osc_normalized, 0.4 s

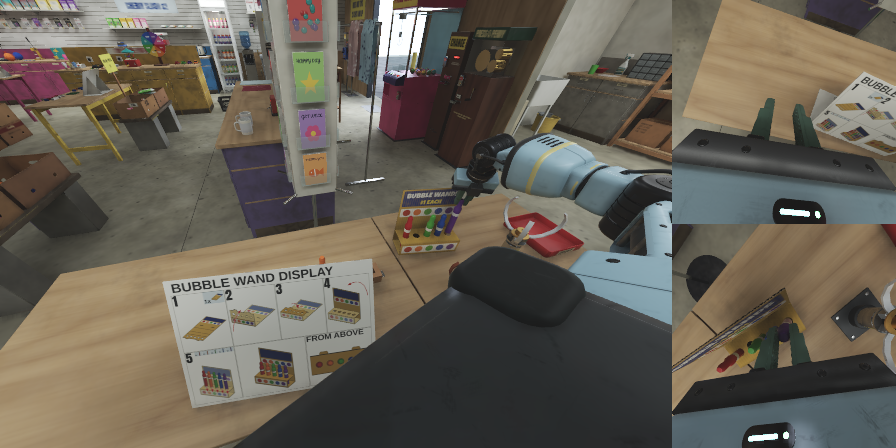R 411 -731 205, 20 -23 -95, -74 -67 0, 16. L 429 318 359, 59 -16 -79, -26 -97 1, 27. Base. Head -33 41. Camera 125 -46 637, 63 -41 -66, -55 -84 0

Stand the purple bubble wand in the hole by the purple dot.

[-0.005, 0.002, -0.049, 0.000, 0.000, 0.000, 0.99, 0.000, 0.000, 0.000, 0.000, 0.000, 0.000, 0.51, 0.000, 0.000, 0.000, 0.000, 0.000]
